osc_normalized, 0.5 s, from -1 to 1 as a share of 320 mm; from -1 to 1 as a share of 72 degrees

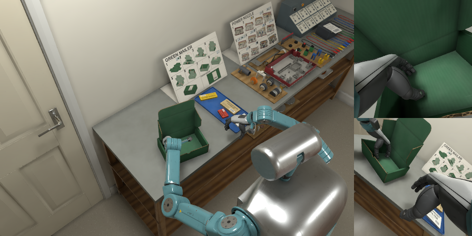R 447 -221 127, -1 14 -99, 100 7 0, 71, tips 15 4 124, 21 90 125, 4 90 125. L 623 32 24, -11 -26 -96, -99 6 10, 56, tips 15 -11 124, 21 -82 125, 4 -83 125. Base. Camera -58 605 1336, 49 -42 -76, -66 -76 0

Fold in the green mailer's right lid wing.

[0.000, 0.000, 0.000, 0.000, 0.000, 0.000, -0.48, 0.000, 0.000, 0.000, 0.000, 0.000, 0.000, 0.000, 0.000, 0.000, 0.019, -0.088, 0.222, -0.007, -0.003, 0.001, -0.20, 0.000, 0.000, 0.000, 0.000, 0.000, 0.000, 0.004, 0.029, -0.006, 0.000, 0.000, 0.000]
